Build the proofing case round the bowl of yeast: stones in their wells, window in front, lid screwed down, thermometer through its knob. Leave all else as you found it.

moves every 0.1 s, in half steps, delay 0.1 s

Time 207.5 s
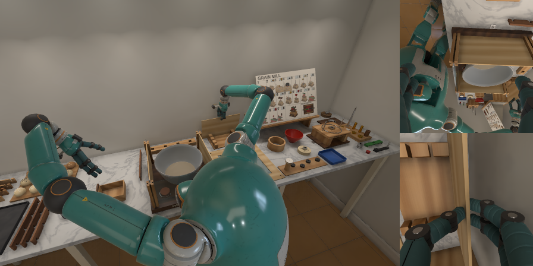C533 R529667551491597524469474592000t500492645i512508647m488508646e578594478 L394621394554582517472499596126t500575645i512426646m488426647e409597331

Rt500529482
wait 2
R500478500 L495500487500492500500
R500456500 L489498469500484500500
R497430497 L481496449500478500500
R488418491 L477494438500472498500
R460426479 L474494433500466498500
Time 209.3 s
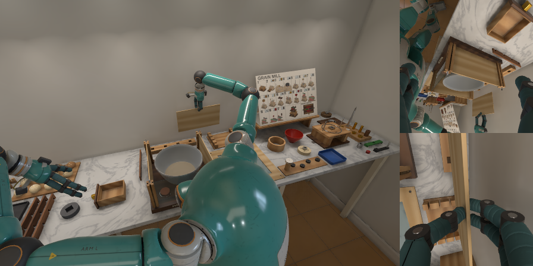C533 R488636528491597524469474591000t500492645i512507647m488508646e560599487 L384620367541582540430500571126t500575645i512426646m488426647e408598291

R458496476
R480504489
R495500497
hold
hold
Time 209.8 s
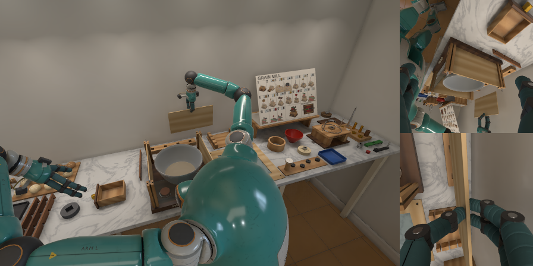C533 R478634523491597524469474591000t500492645i512507647m488508646e553599489 L384621367541582540430500571126t500575645i512426646m488426647e408598292

R500500500
hold
hold
R502502502
hold
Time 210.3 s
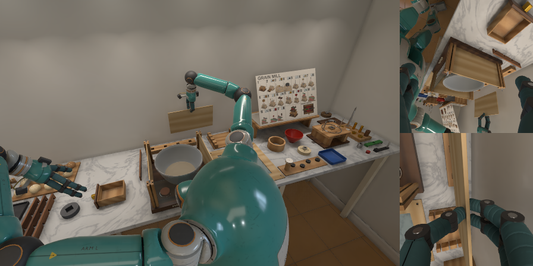C533 R478634523491597524469474591000t500492645i512507647m488508646e553599489 L384621367541582540430500571126t500575645i512426646m488426647e408598292

R500500500
hold
hold
B500501496
B500502486
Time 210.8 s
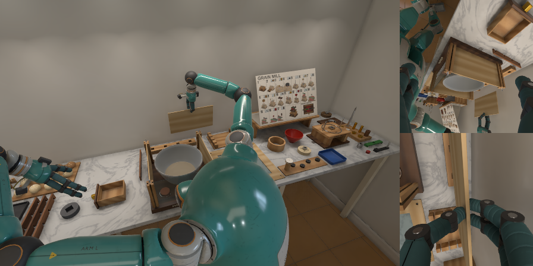C533 R478635523491597524469474591000t500492645i512507647m488508646e553599489 L384621367541582540430500571126t500575645i512426646m488426647e408598292

B499505472
Rt500528482i500474485m500475486 B498507457
B497509445
B497510436
B497511430
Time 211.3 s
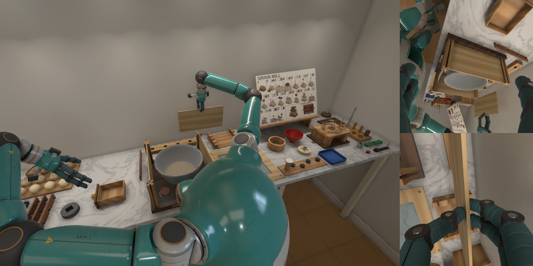C533 R497635524494597525480474595000t500492645i512507647m488508646e568599481 L385621380545582535439500579126t500575645i512426646m488426647e400598302

B497512428
B497512429
B497511433
B498509441
R500498500498500498500 B498507452
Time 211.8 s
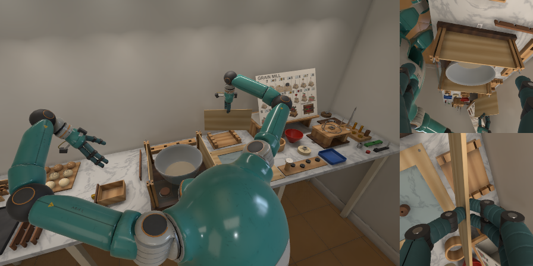C533 R540634517501597526505474596000t500492645i512507647m488508646e597599458 L394621408553582522462500592126t500575645i512426646m488426647e388598329

B499506465
B499504479
hold
R500500500
hold
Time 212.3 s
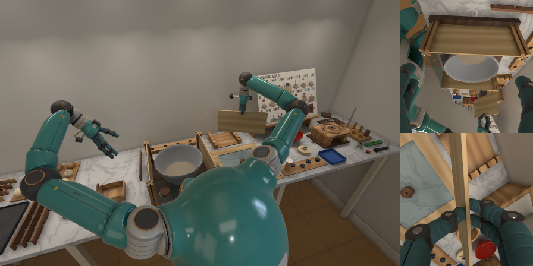C533 R557634510505597525516475595000t500492645i512507647m488508646e607600446 L400621419555582515473500596126t500575645i512426646m488426647e385598342

hold
hold
hold
R484488500500498500500
R465476502500494500500
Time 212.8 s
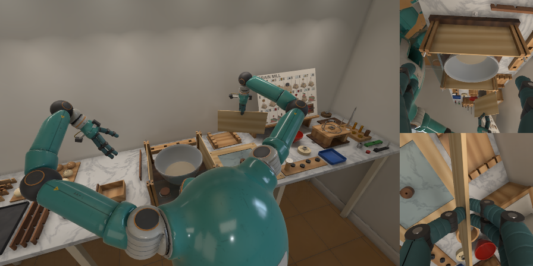C533 R557634511505597525516475595000t500492645i512507647m488508646e606600446 L400621419555582516473500596126t500575645i512426646m488426647e385598341

R440462503500490502500
R423452503498486502500
R414448501498486502500
R408450498498486502500
R405452495500486502500e425472526
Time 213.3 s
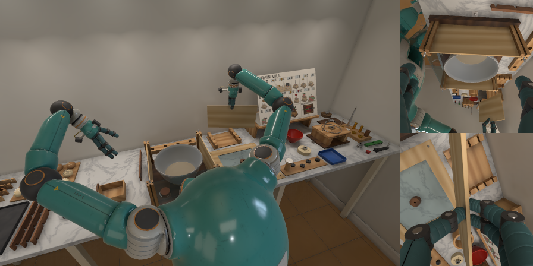C533 R539623511501597524506476597000t500492645i512507647m488508646e594599454 L400621419555582516473500596126t500575645i512426646m488426647e385598341

R401454492500484502500e425458516
R403458487500486502500e426458510
R401464484498486502500e423458505
R400470480498486502500e426468502
R399476475500486502500e423478503
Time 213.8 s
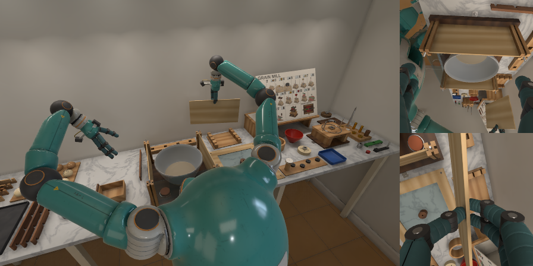C533 R512612507497598522493478597000t500492645i512507647m488508646e573590459 L400621419555582516473500596126t500575645i512426646m488426647e385598341

R400480472500488502500e427474496
R401484468500488502500e428474492
R402490462500490502500e428482492
R403496458498490502500e426490490
R401498457498490502500t500528483m500475485
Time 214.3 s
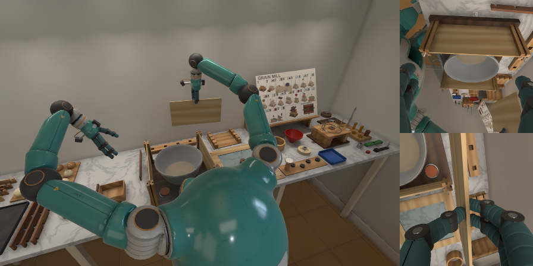C533 R485608498494598521483479596000t500492645i512507647m488508646e553584458 L400621419555582516473500596126t500575645i512426646m488426647e385598341

R403498458500490502500
R403502458500490502500
R405502458500490502500
R414512462500490502500
R431524468500492500500
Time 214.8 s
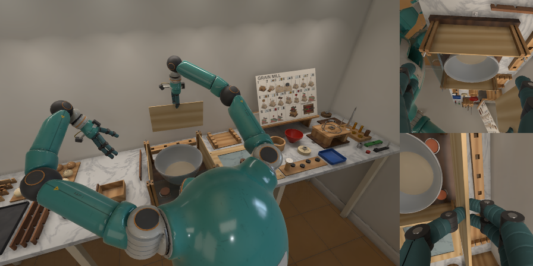C533 R459609486491598519474480594000t500492645i512507647m488507646e531583452 L400621419555582516473500596126t500575645i512426646m488426647e385598341

R463534484500496500500
R489536495e506512510
R502522500e512504509
hold
R500498498
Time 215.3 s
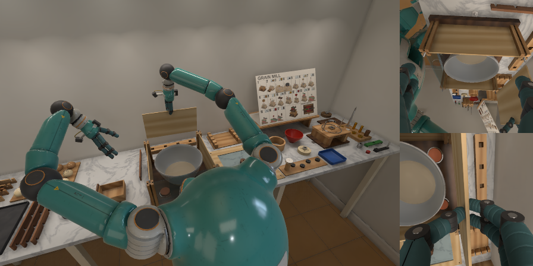C533 R452616483490598518471480594000t500492645i512507647m488507646e525586451 L400621419555582515473500596126t500575645i512426646m488426647e385598341

hold
R500502500
R502506498500500502500
R503510495
R503506495
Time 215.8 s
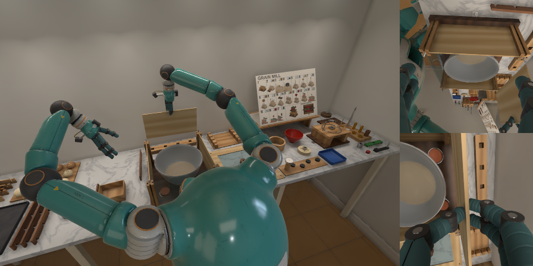C533 R452617482490598518472480594000t500492645i512507647m488507646e526586452 L400621419555582516473500596126t500575645i512426646m488426647e385598341

R501500496
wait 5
R500498500
hold
hold
hold
R500502500
R500506500500500502500
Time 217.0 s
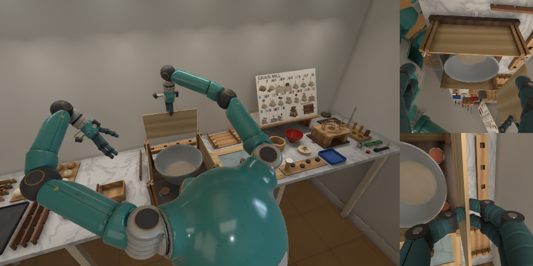C533 R453617482489598518472480594000t500492645i512507647m488507646e527586453 L400621419555582516473500596126t500575645i512426646m488426647e385598341

R502510500
R502510500
R500510500
R500508500
R504506501
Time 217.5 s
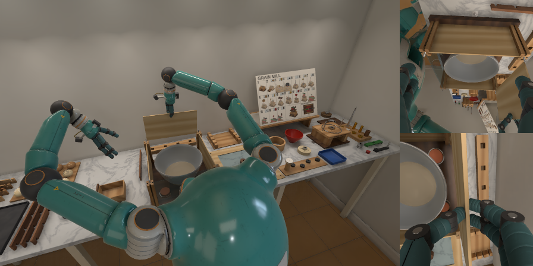C533 R453620482488598518472480594000t500492645i512507647m488507646e528588454 L400621419555582516473500596126t500575645i512426646m488426647e385598341

R506504501
R506502501
R504502501
R500504500
R496506499500500498500
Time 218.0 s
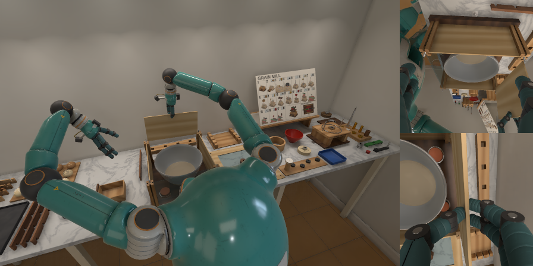C533 R454621482488598518472480594000t500492645i512507647m488507646e530588455 L400621419555582516473500596126t500575645i512426646m488426647e385598341

R494508499501500496500
R494510499501500496500
R495510497501500496500
R495508497501500496500
R496506499
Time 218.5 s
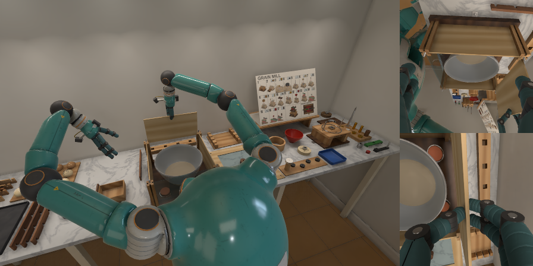C533 R452624482491598518471480594000t500492645i512507647m488507646e527589454 L400621419555582516473500596126t500575645i512426646m488426647e385598341

R498502500500500498500
hold
hold
R500502500
R500516500
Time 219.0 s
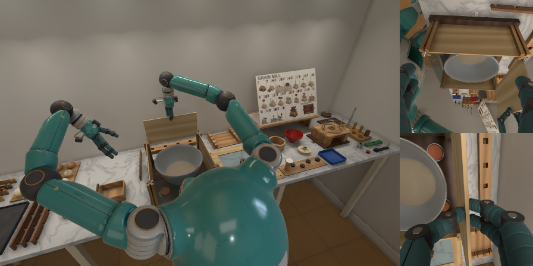C533 R452625482493598519471480594000t500492645i512507647m488507646e526590454 L400621419555582516473500596126t500575645i512426646m488426647e385598341

R500532502
R498548502498500500500
R498558502
R498568502e509528514
R500574502e509528514
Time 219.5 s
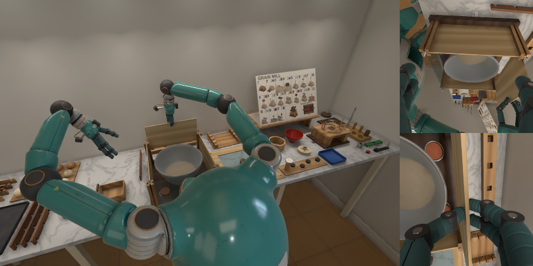C533 R451636482493598518471481594000t500492645i512507647m488507646e527595456 L400621419555582516473500596126t500575645i512426646m488426647e385598341

R500578500
R500576500500500500500
R500570498
R500556498
R500538500
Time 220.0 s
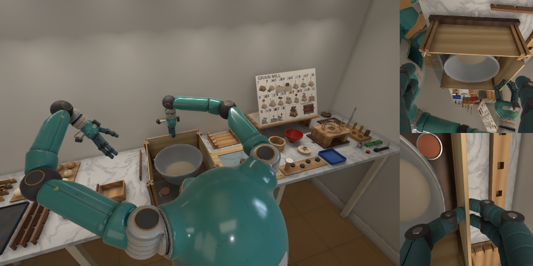C533 R451656482493598518471481594000t500492645i512507647m488507646e530604460 L400621419555582516473500596126t500575645i512426646m488426647e385598341

R500526500
R498512500
R500504500
hold
hold
R500502500t500515493i500486493m500487494
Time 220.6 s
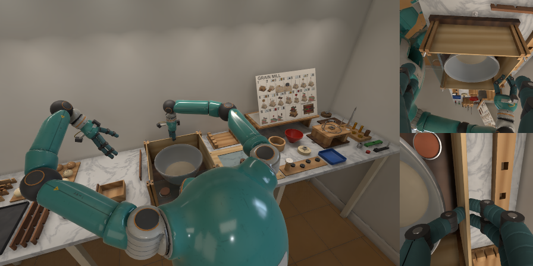C533 R451661482493598518471481594000t500492645i512507647m488507646e530607460 L400621419555582516473500596126t500575645i512426646m488426647e385598341

Rt500499500i500499500m500499500
Rt500499500i500501500m500501500
Rt500498500i500503500m500503500
Rt500497500i500504500m500504500
Rt500492500i500509500m500508500
Rt500492500
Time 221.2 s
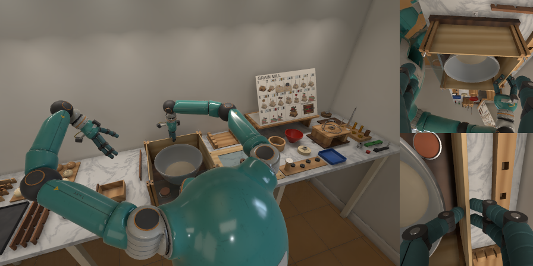C533 R451661482493598517471481594006t500488645i512511647m488511646e530607461 L400621419555582515473500596126t500575645i512426646m488426647e385598341

Rt500495500
Rm500503500
hold
R500490500
R500472500
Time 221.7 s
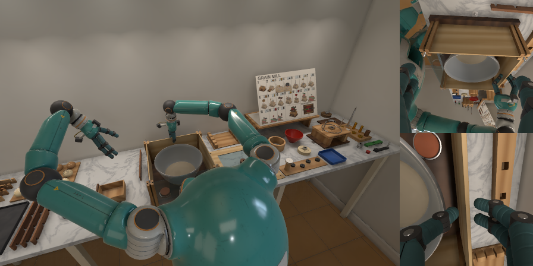C533 R451661482493598518471481594020t500481645i512518647m488518647e530607461 L400621419555582516473500596126t500575645i512426646m488426647e385598341

R499454496500486498500
R496444491503464495500e498468491
R493448478506446493500t500492500i500508499m500508500e498468491
R488460462508436492500t500483500i500516499m500516500e499474494
R484470451510430492500t500476500i500523500m500524500e499482496
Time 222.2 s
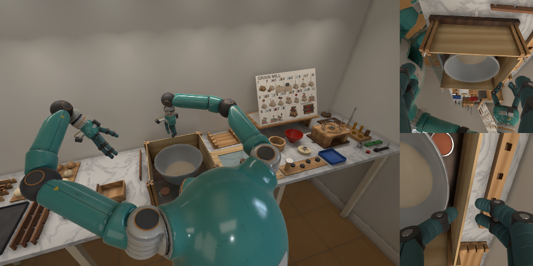C533 R450649479492598518444480581027t500477646i512521647m488521647e529601459 L400620419555582516473500596126t500575645i512426646m488426647e385598341

R483474449510430492500t500473500i500527500m500527500e499484496
R481472447511430494500t500473500i500528500m500528500
R482476445511430494500t500472500i500526500m500526500
R482478445511430494500t500477500i500526499m500525499
R482480445511430494500t500486500i500517499m500517499
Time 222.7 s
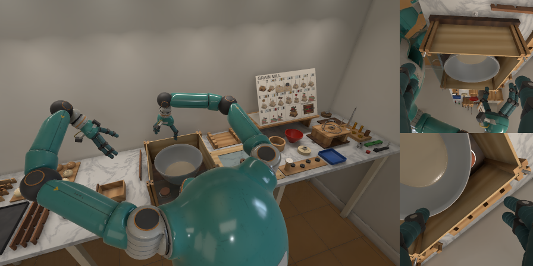C533 R446642464485596522406479527107t500436646i512561647m488561647e529597458 L400621419555582516473500596126t500575645i512426646m488426647e385598341

R480480442511432494500t500493499
R480478442511432496500t500496499e495486493
R482478443511430498500t500498499e499488494
R484478445510430500500e501494496
R482480445510430502500e498498498
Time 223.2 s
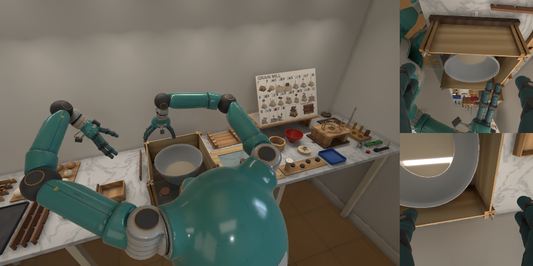C533 R441636449474595519409483462126t500425645i512574646m488574646e528594456 L400620419555582516473500596126t500575645i512426646m488426647e385598341

R482482445512430503500
R481480447511430505500
R481478447509430506500
R482480445507430508500
R482480445506432510500
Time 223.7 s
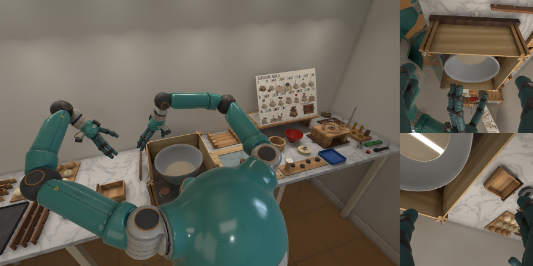C533 R436630433461592507452486413126t500425645i512574646m488574646e527595456 L400621419555582516473500596126t500575645i512426646m488426647e385598341

R481480447508430512500
R481480447505430513500e490512500
R481480447505430513500
R479480446505430513500
R479482448503430513500
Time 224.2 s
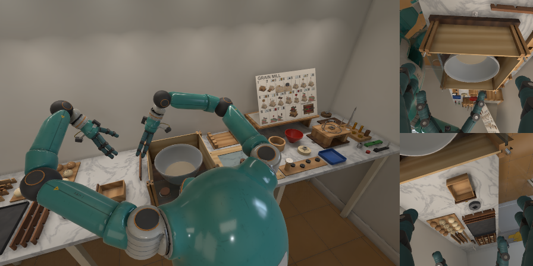C533 R431625418454587484516490402126t500425645i512574646m488574646e524598456 L400621419555582516473500596126t500575645i512426646m488426647e385598341

R480482451503430513500
R482484453503434513500
R483490455503440513500
R485496466504450511500
R490502479503464507500
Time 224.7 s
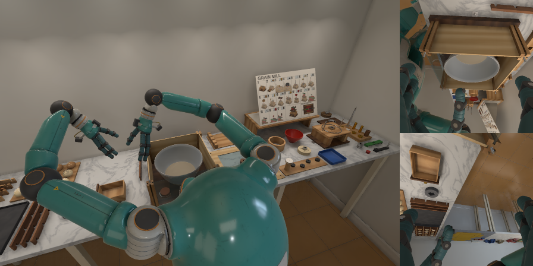C533 R426621404461583460569498428126t500425645i512574646m488574646e514604452 L400621419555582516473500596126t500575645i512426646m488426647e385598341

R496504489499480504500
R498504498500492502500
R500500500
Re504492501
hold
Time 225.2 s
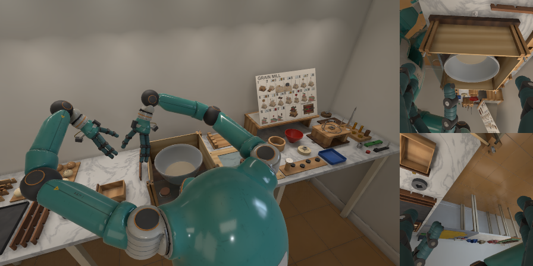C533 R425621402465582455578500438126t500425645i512574646m488574646e510606450 L400621419555582516473500596126t500575645i512426646m488426647e385598341

hold
hold
B500499499
B500496496
B500492492
B500488487
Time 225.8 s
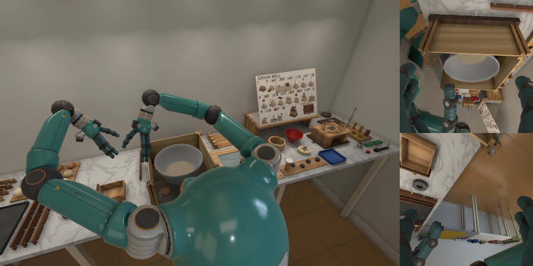C533 R426621403464582456578500437126t500425645i512574646m488574646e512605450 L401621420555582515473500596126t500575645i512426646m488426647e386598342

B500484482
B499480477
B499476474
B499473471
B499471467
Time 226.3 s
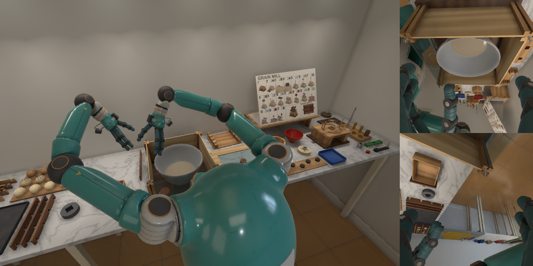C533 R440621415461582459573500431126t500425645i512574646m488574646e527605455 L416621434556582511481500598126t500575645i512426646m488426647e394598356

B499468464
B499466462
B499464460
B498463458
B498462457
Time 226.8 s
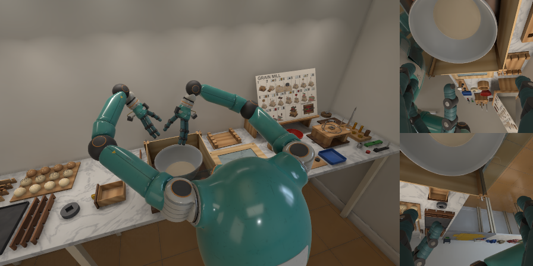C533 R466621434455582465562500422126t500425645i512574646m488574646e557605461 L445621456557582503495500600126t500575645i512426646m488426647e411598381

B498462457
B499461457
B499462457
B499463459
B498464460
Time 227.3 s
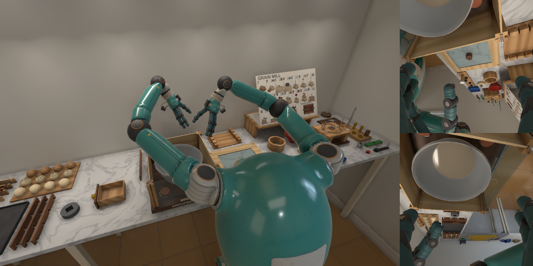C533 R499621451450582472549500413126t500425645i512574646m488574646e593605463 L482621476557582493511500599126t500575645i512426646m488426647e436598407

R498500498 B498466462
B499469465
B499472468
B499474471
B499477475
